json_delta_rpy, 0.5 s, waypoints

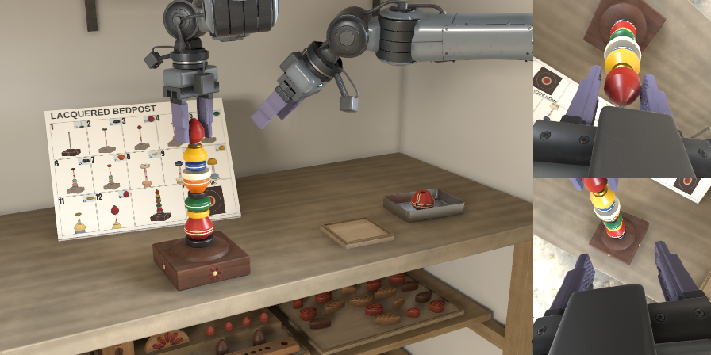R 440 11 321, 57 42 -71, 59 -81 -1, 72. L 544 121 278, 0 0 -100, -38 93 0, 47. Base. Camera -583 509 566, 86 -41 -30, -43 -90 -2

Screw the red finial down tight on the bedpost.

{"right": {"position": {"x": -0.2, "y": 0.0, "z": -0.1}, "rotation": {"roll": -0.3, "pitch": -0.2, "yaw": -0.8}}, "left": {"position": {"x": -0.4, "y": 0.0, "z": -0.8}, "rotation": {"roll": -0.1, "pitch": -0.1, "yaw": -6.8}, "grip": 0.00}, "base": {"forward": 0.3, "left": -0.5, "turn_left": 0.0}}
